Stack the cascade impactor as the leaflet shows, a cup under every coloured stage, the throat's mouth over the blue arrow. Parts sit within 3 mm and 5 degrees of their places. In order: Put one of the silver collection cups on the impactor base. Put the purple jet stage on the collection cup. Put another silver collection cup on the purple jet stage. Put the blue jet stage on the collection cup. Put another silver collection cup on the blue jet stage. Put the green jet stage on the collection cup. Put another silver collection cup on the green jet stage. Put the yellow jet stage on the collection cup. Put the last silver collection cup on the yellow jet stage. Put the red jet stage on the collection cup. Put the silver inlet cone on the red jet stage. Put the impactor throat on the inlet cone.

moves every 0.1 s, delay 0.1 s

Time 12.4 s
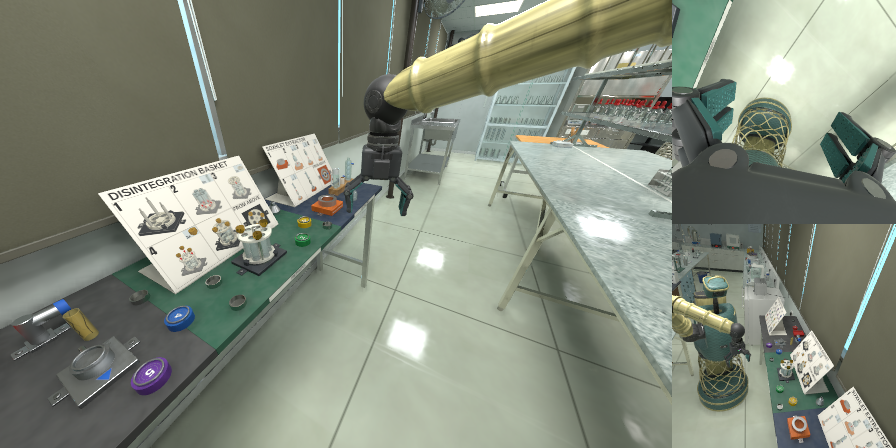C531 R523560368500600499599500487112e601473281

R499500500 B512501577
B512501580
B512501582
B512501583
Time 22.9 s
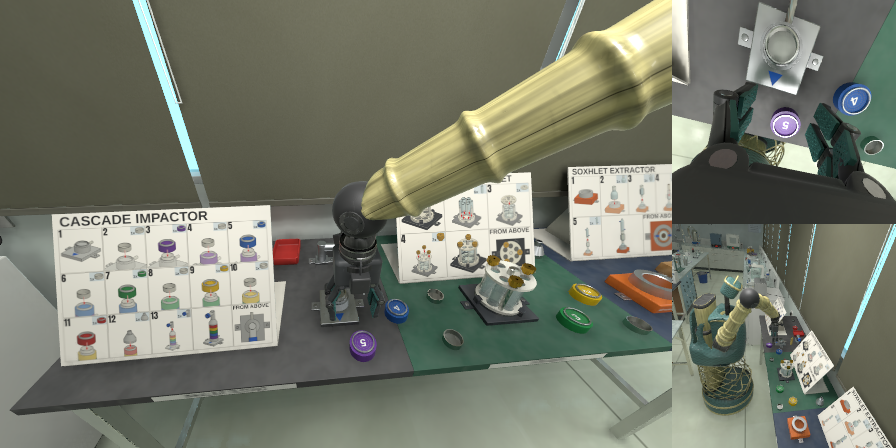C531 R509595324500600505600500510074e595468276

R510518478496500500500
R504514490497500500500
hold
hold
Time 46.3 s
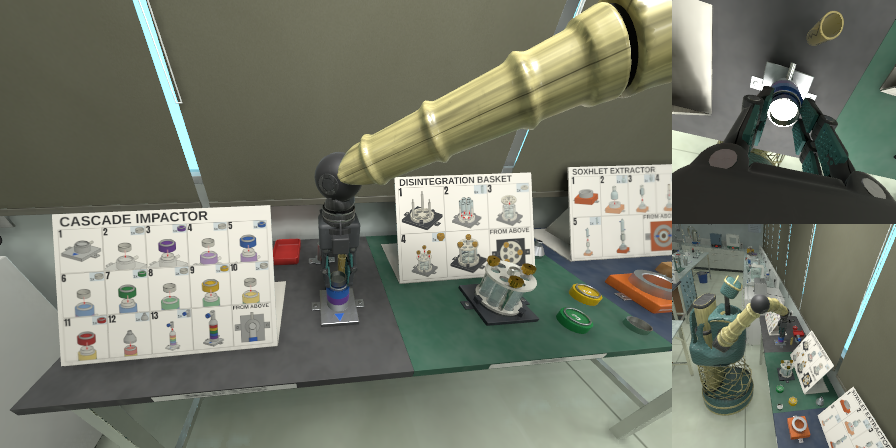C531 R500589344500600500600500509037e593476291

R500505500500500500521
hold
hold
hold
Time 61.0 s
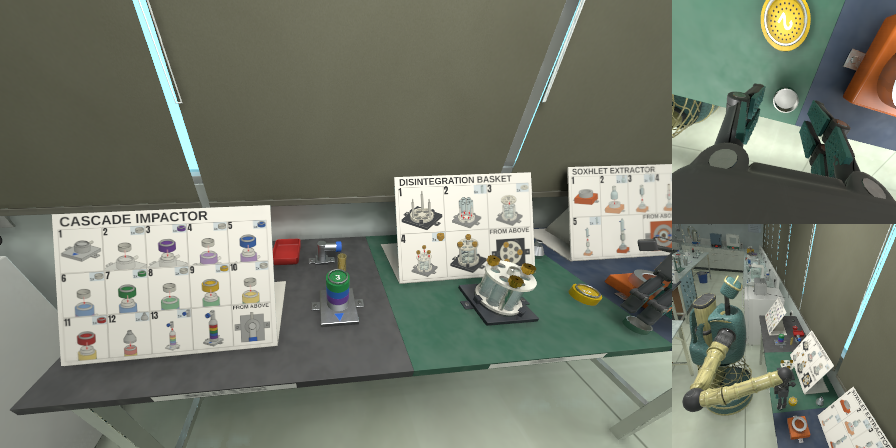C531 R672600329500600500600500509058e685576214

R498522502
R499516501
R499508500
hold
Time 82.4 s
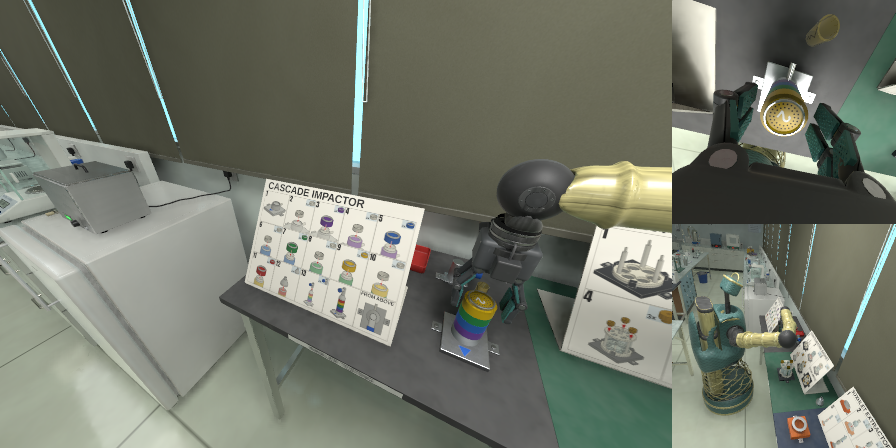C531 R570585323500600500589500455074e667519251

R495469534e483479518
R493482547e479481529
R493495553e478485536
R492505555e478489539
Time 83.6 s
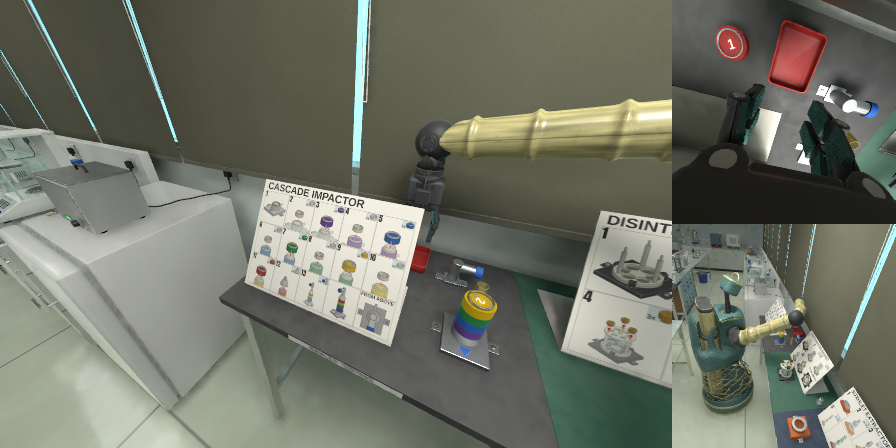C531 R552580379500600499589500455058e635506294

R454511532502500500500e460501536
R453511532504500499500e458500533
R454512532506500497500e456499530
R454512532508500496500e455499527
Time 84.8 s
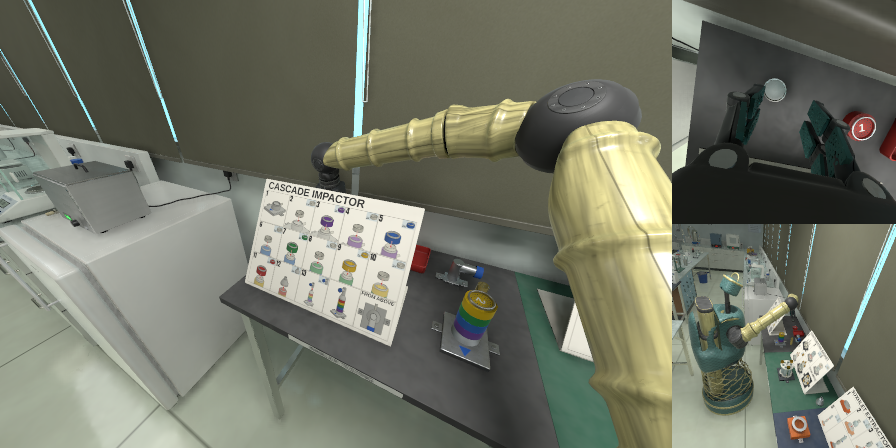C531 R497596420512597521589499455058e577510329

hold
R500500500
hold
R500503501
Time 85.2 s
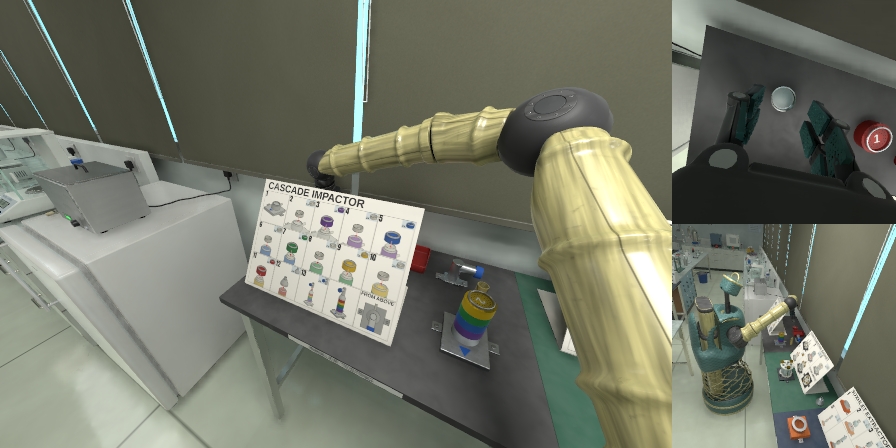C531 R495600422512596523589500455058e574511331

R502513504
R503523507e501513508
R503525507e501514508
R502520505e500510505
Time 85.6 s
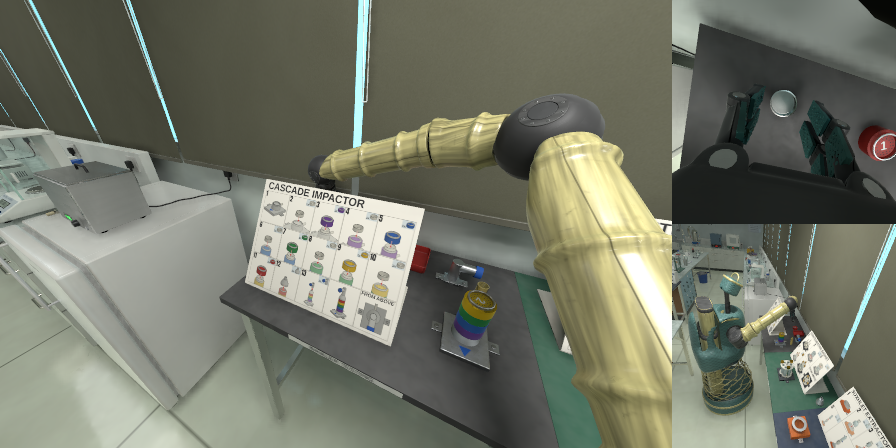C531 R496605424512596523589500455058e574514333

R501509502501500500500e500505502
hold
hold
R500500500500500500475
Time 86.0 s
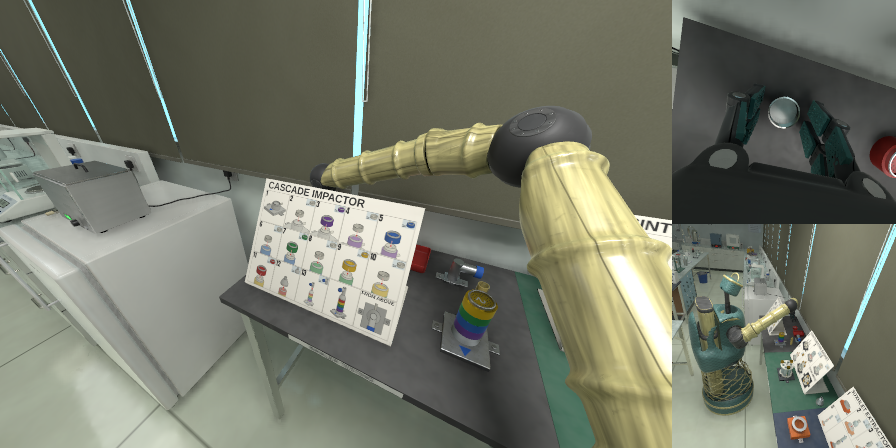C531 R496610425512596524589500455058e574517334

hold
hold
hold
hold
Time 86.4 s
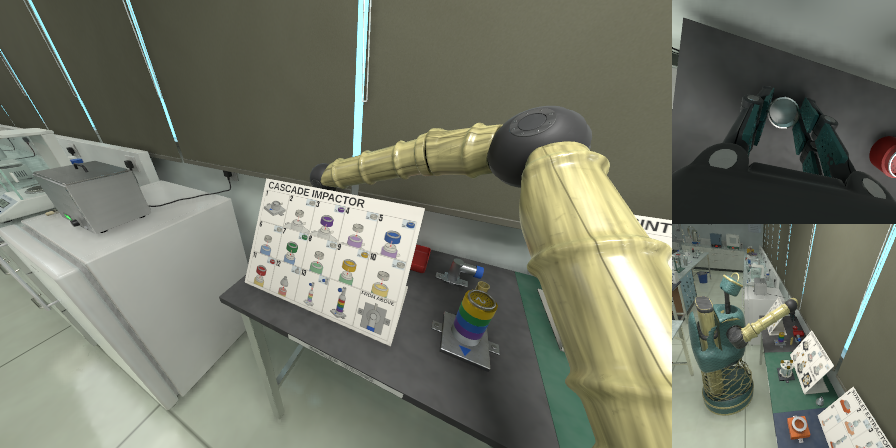C531 R496610425512596524589500455038e574517334

hold
R499486496500500500493
R499472491500500500504
R507461485e514479485
R517461480e524477481
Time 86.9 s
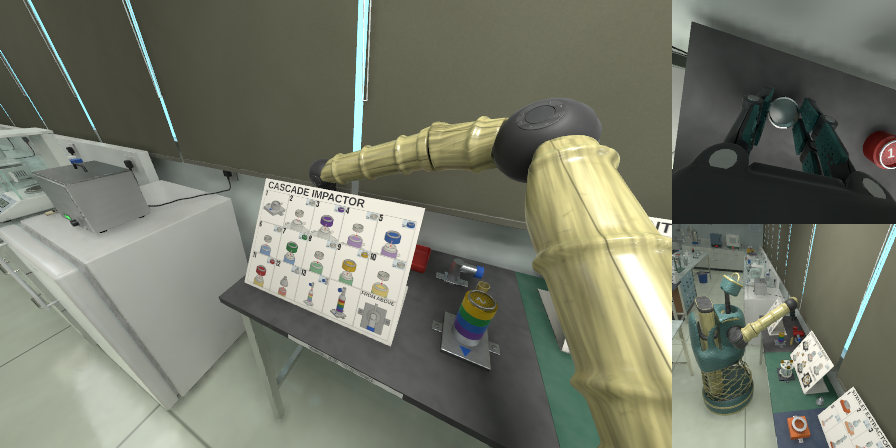C531 R496604423512596524589500455038e574513332

R530467477e533477477
R538475475e539481475
R543483475e542486474
R546488476e543489474
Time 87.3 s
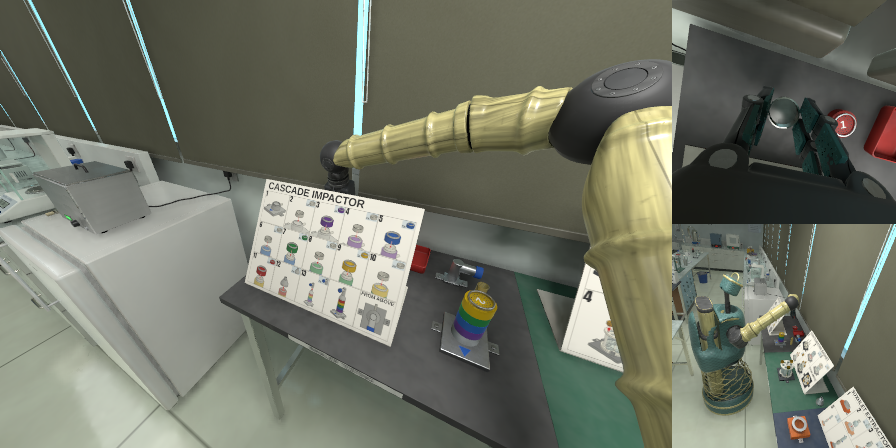C531 R507591414512596525589500455038e588504323

R548490476e544491473
R548491475e543493472
R548491475e542495470
R548492476e541497469
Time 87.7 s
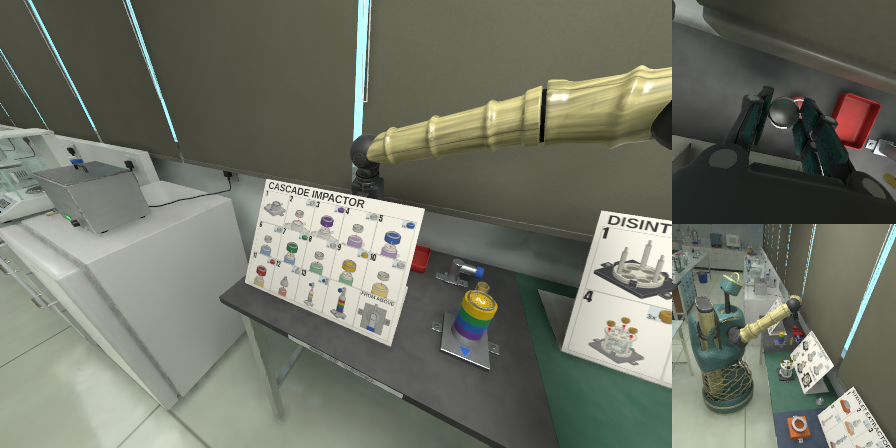C531 R527586404512596525589501455038e607500311

R548492476e541499468
R547491476e540500467
R547491475e539502466
R546491474e538504464
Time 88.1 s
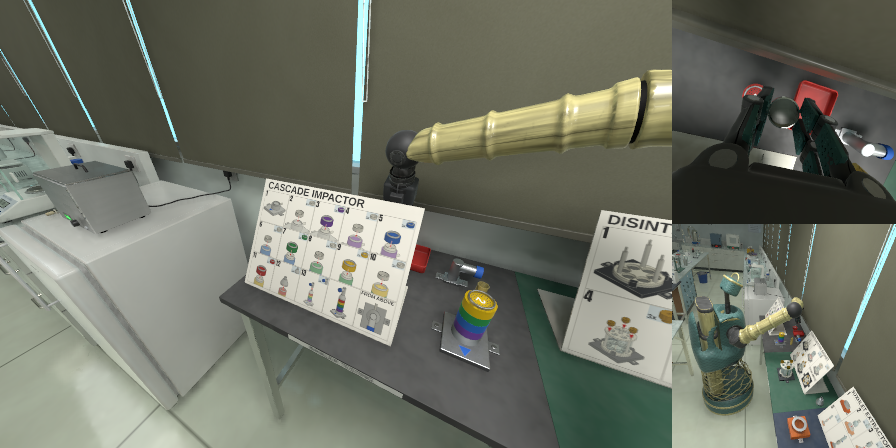C531 R548582393512596525589501455038e624499297

R544491471e537505462
R540491466e535505460
R532491459e533505459
R523490454e529505458
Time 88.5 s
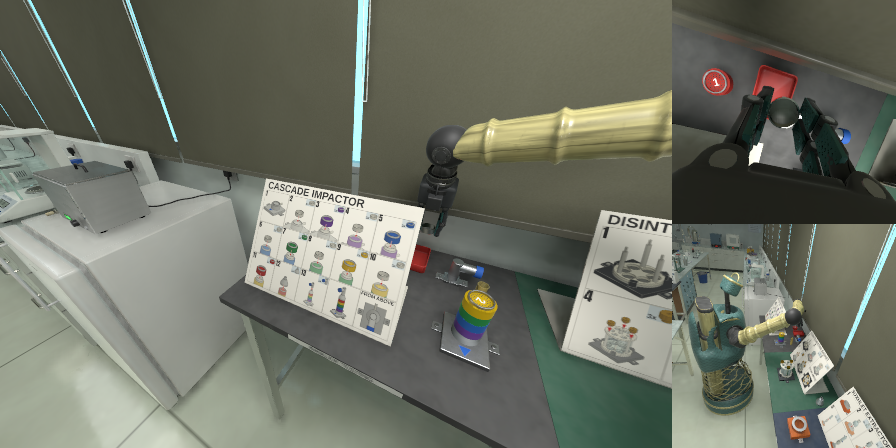C531 R566578381512596525589501455038e641501280

R514491451e524504460
R506492448e520503463
R499492447e517502465
R495492447e514502467
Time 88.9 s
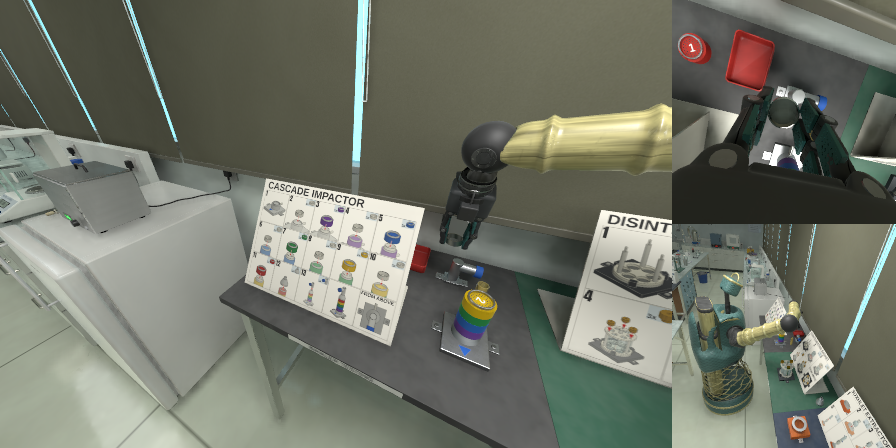C531 R573574357512596525589500455038e654503259

R494493447e513503468
R494494447e517513474
R494497447e521523481
R494501450e523530488
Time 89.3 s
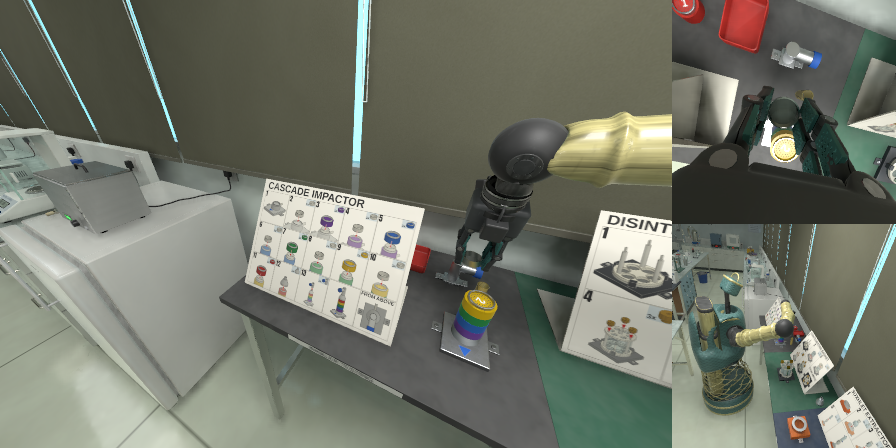C531 R571571338512596525589500455038e659506249

R496511465e517524495
R498519481
R498515493
hold
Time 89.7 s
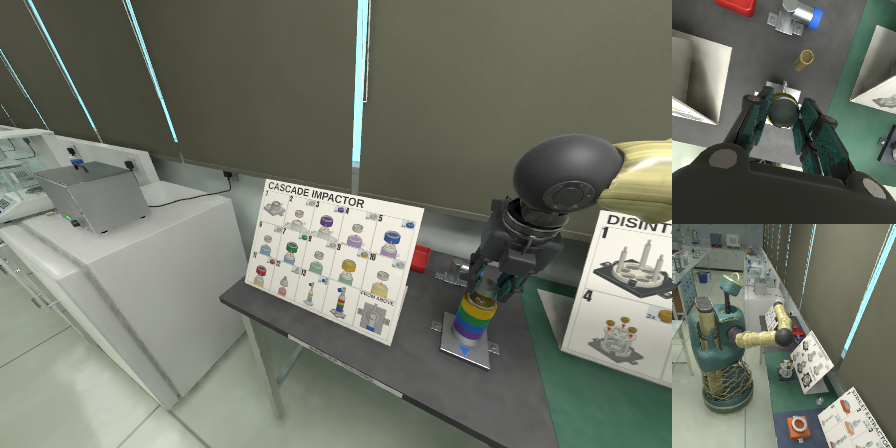C531 R570575322512596524589500455038e666515246

hold
hold
R500503500
R500505500
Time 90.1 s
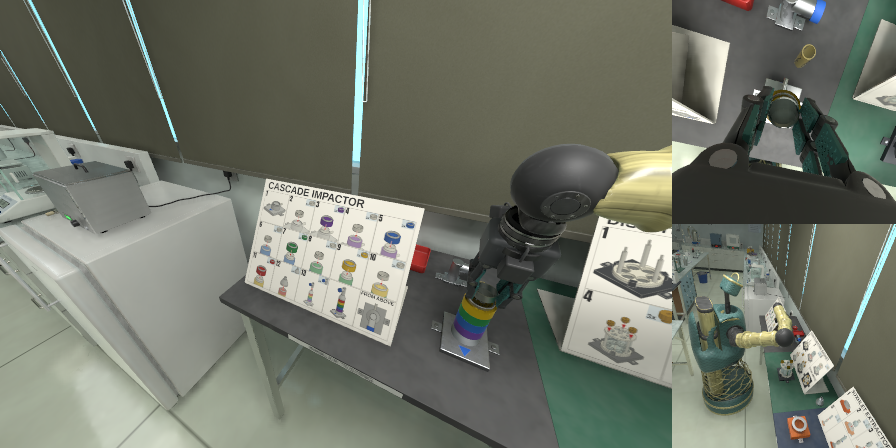C531 R570577322512596524589500455038e666515246

R500506500
R499506500
R499505500
R500504500500500500520
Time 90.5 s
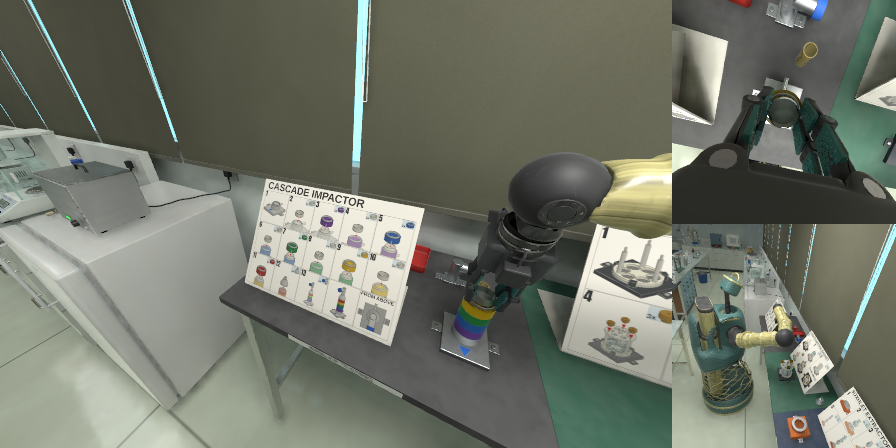C531 R570579322512596524589500455038e666516246

hold
hold
R499500500
hold
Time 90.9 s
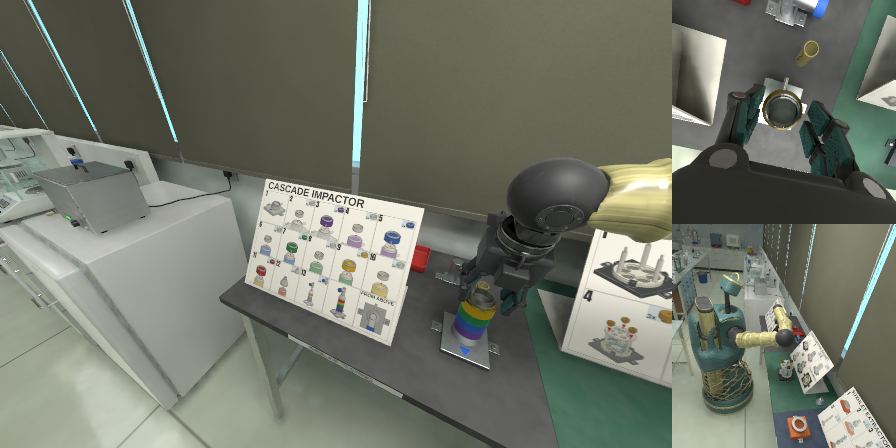C531 R570580322512596524589500455058e666516247

hold
hold
R498487500
R497475505499500501516e496493499
R499479523e493492511
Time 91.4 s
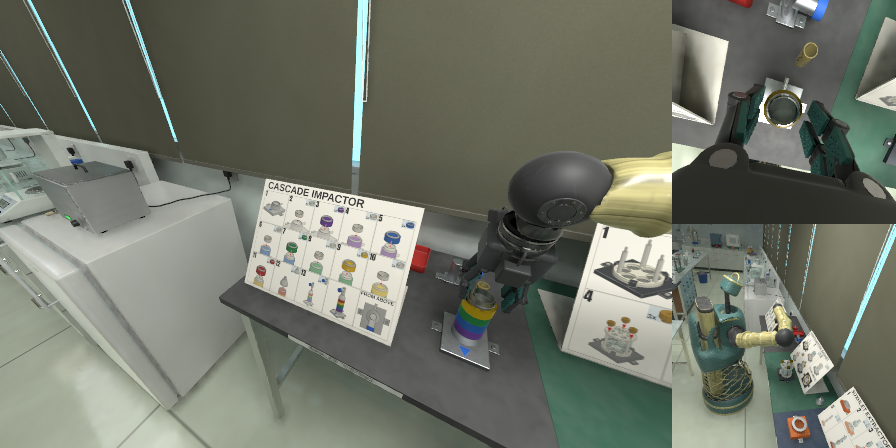C531 R569575322512596524589500455058e665514246

R502494543498499501500e490493524
R504506554e488494531
R504510554498500500500e487497534
R503512552498500501500e487498534
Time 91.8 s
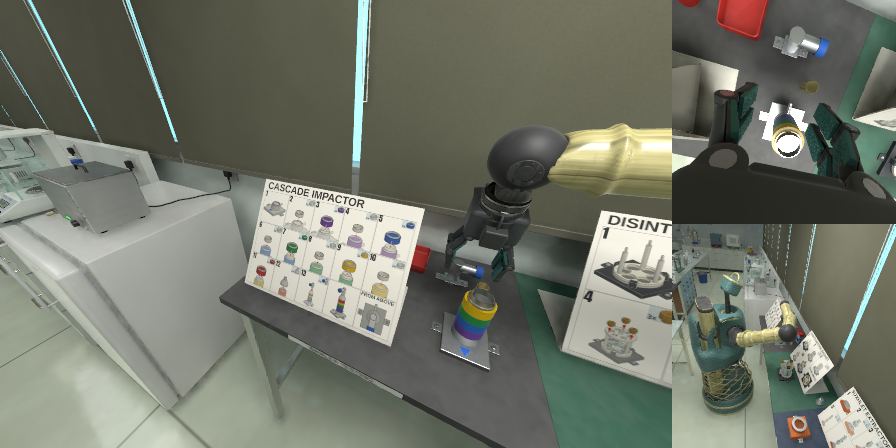C531 R570575340510597521590500455074e662512254

R501514553499500501500e485498534
R496515552499500501500e482497537
R488515551499500501500e478497541
R479515548e473496544
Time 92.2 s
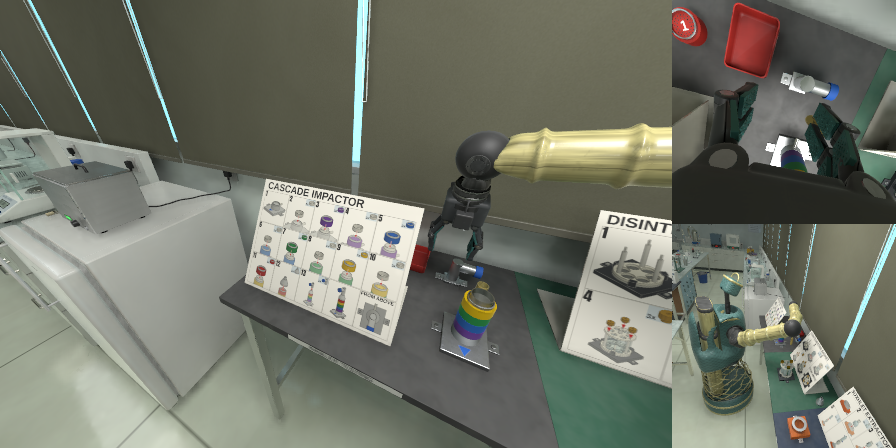C531 R569581362509598517589500455074e655511270

R472515545499500501500e470497544
R466514540499500501500e467497544
R462514536499500501500e465498543
R458514533499500501500e464500541
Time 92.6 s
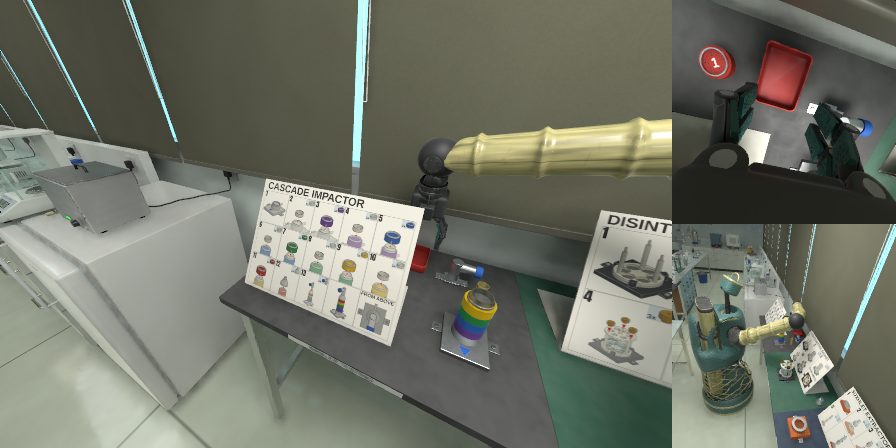C531 R557587381508599514589499455074e642510289

R456515532499500501500e462503540
R457516531499500501500e462505539
R460518529499499501500e465508536
R470522522e474510528
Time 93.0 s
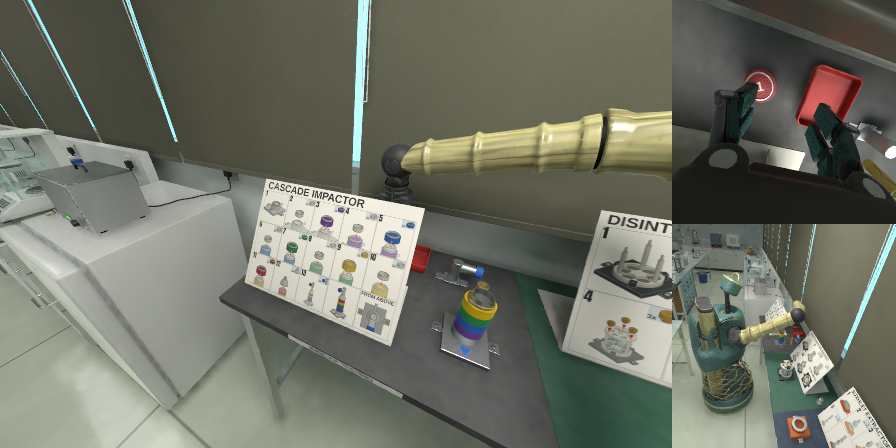C531 R539593394507599511589499455074e625511307

R482523514500500501500
R492515507
hold
hold
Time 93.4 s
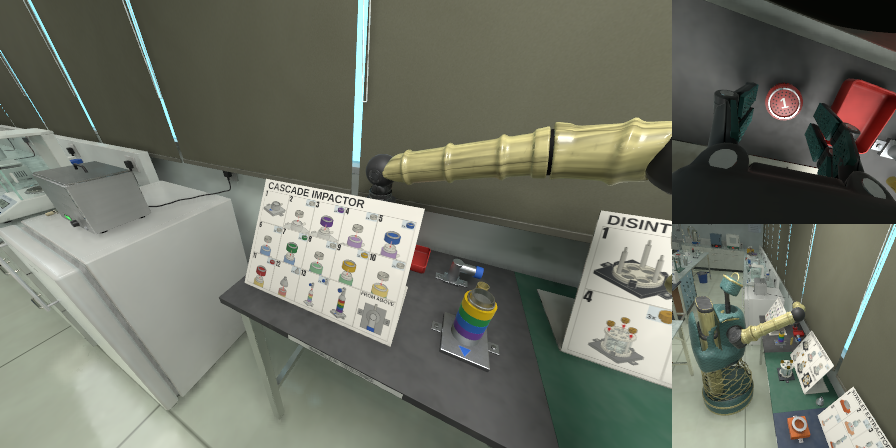C531 R533601400506599510589499455074e617514316

hold
R501513501
R502524502e502511506
R502526503e502513507
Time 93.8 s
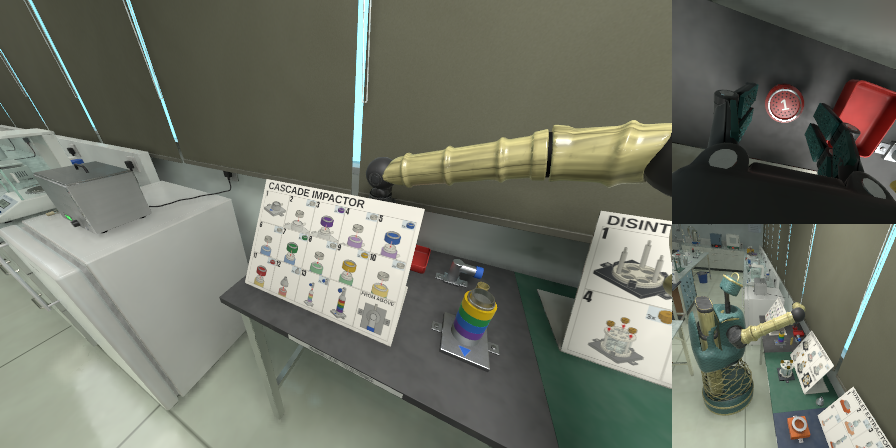C531 R533604400506599511589500455074e617515317

R501518502
R500508501
R499503500
hold
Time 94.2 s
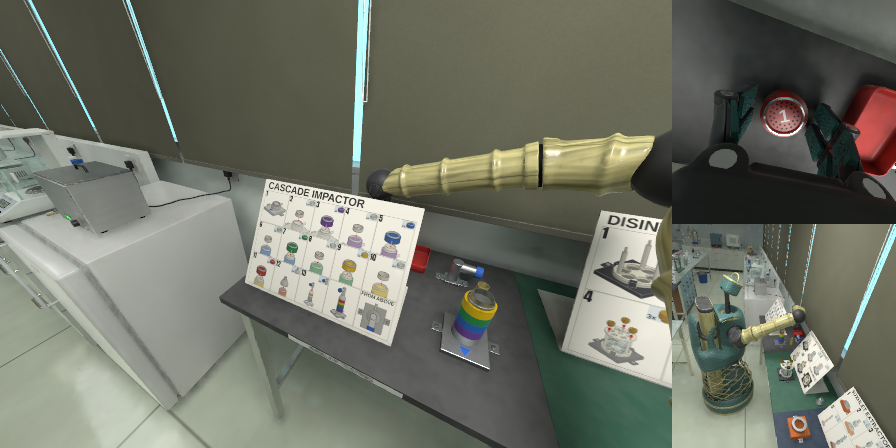C531 R533611401506599511589500455074e617518319

R500500499500500500474
hold
hold
hold
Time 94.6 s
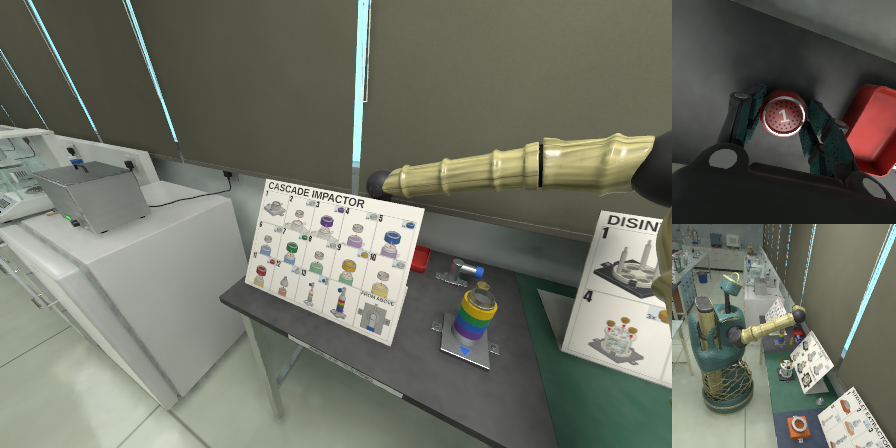C531 R533611401506599511589500455054e617518319

hold
hold
R501487497500500500492
R504474493e506490489
R513467484e517487480
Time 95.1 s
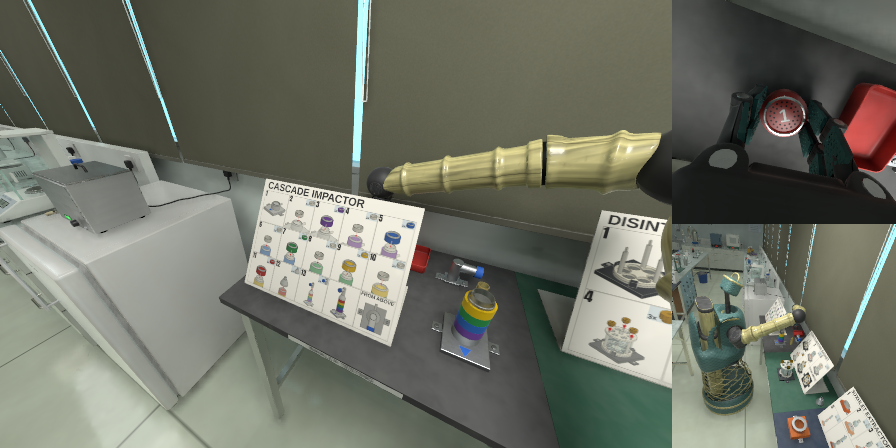C531 R534608400506599511589500455054e617517318

R524469476e526487472
R532472471e532489466
R535476469e534493464
R536480468e534496463
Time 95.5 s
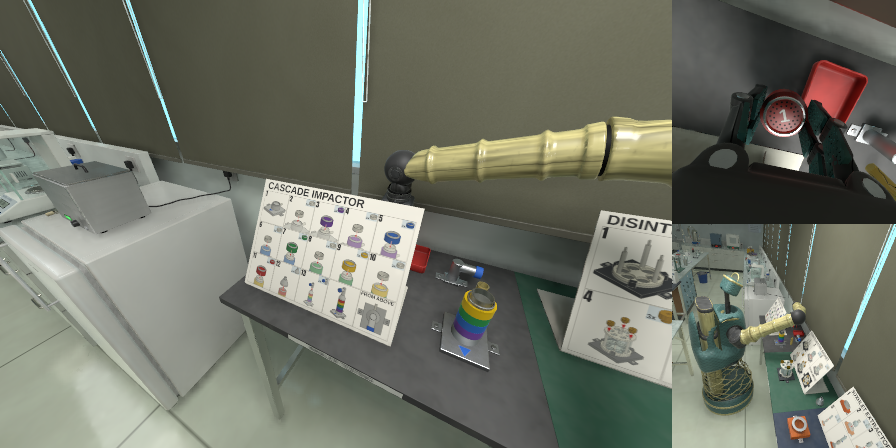C531 R545595390505599512589501455053e628512306

R536482468e534498462
R537482468e533500461
R537481468e532502460
R535481466e531504459
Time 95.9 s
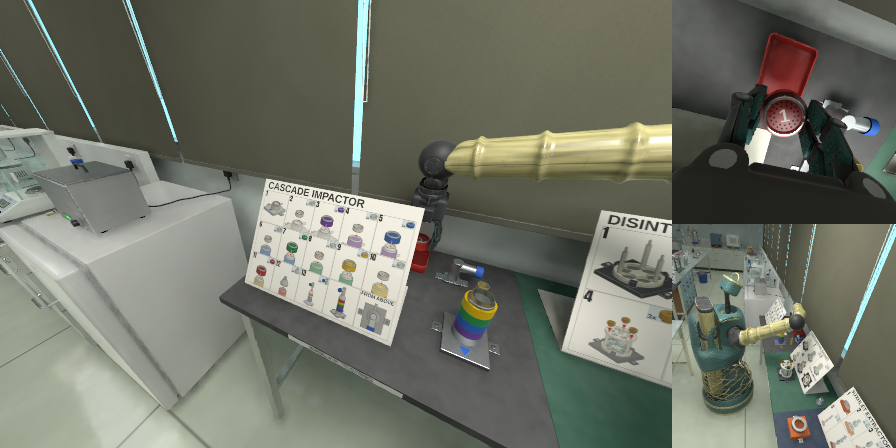C531 R560587376505599512590501455053e643511290

R532481464e529505459
R527481460e527505459
R520481457e524505460
R512481454e520505462
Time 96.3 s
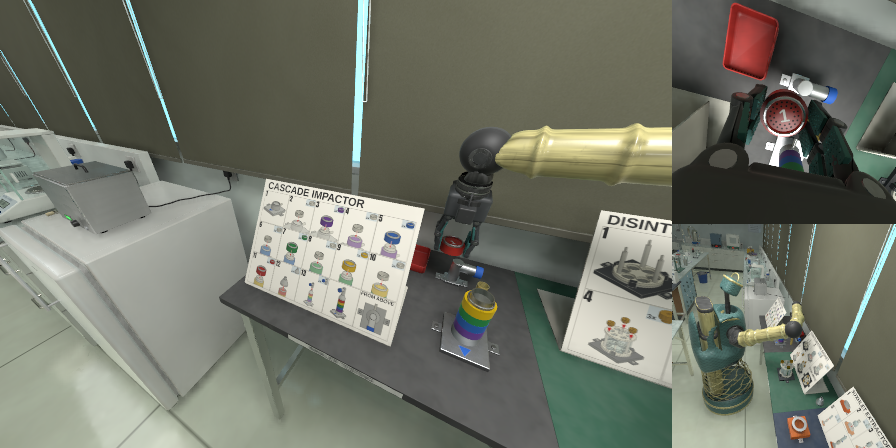C531 R573579360505599512589501455053e656514272

R504482452e515504466
R496483452e511501470
R490484452e508499474
R487487451e507499476
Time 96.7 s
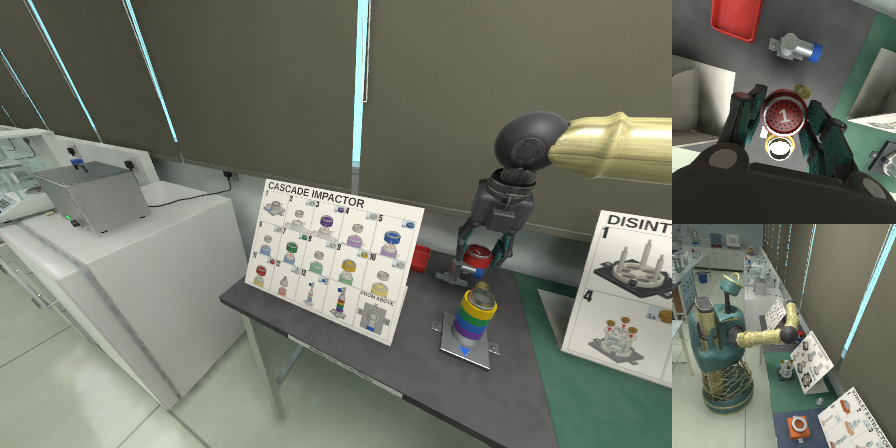C531 R574571339506599512589500455053e663515257

R487492453
R491504467
R495515482
R497514494
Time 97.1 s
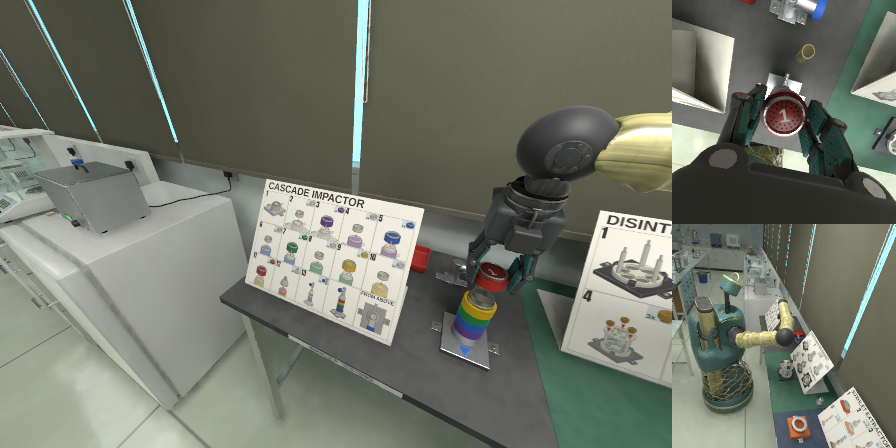C531 R570570323506599512589500455053e666515248

R499505498
hold
hold
R499507501
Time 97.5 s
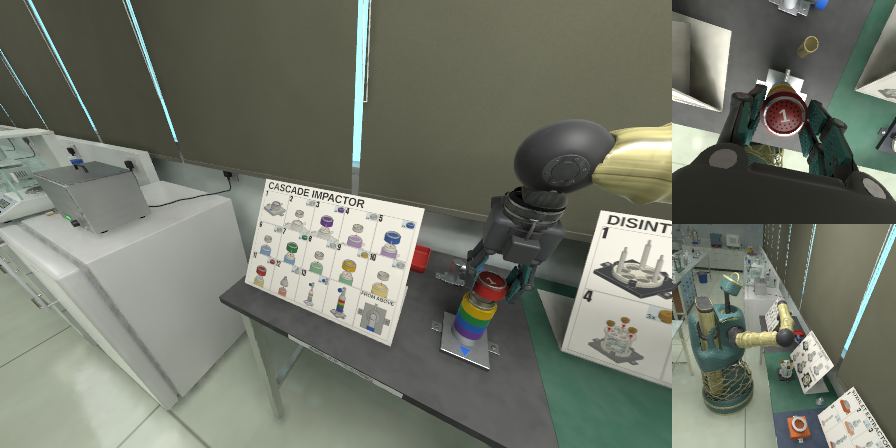C531 R570573322506599511589500455053e666516247

R498513501
R499514500
R499511499e503507503
R499509499e503507503
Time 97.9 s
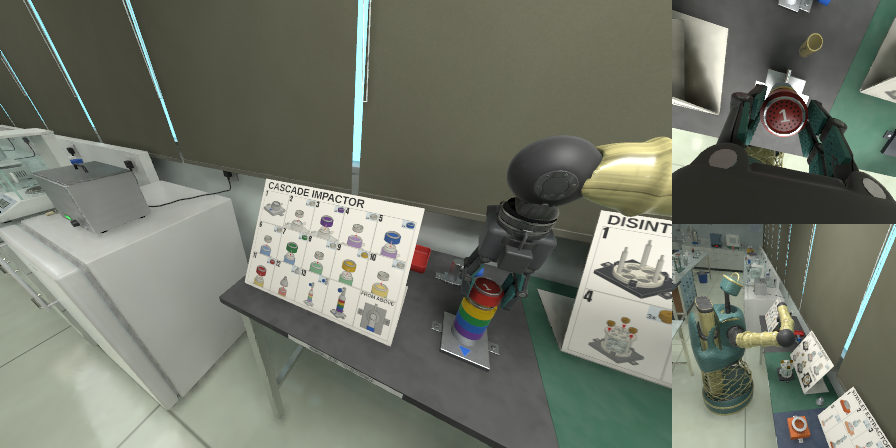C531 R570578322506599511589500455053e666517248

R500507500e502504502
R500505500e501502501
R499504500500500501521e501501500
hold
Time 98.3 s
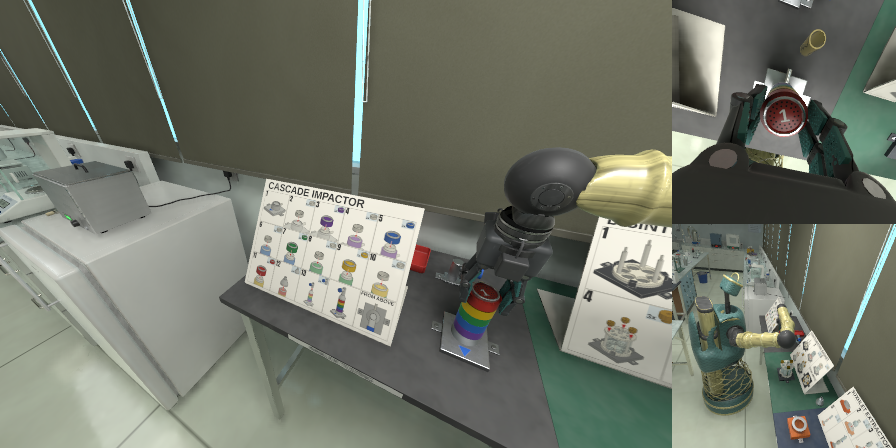C531 R570581322506599511589500455054e667519249

R500500500500500500500
hold
hold
hold
R499485500
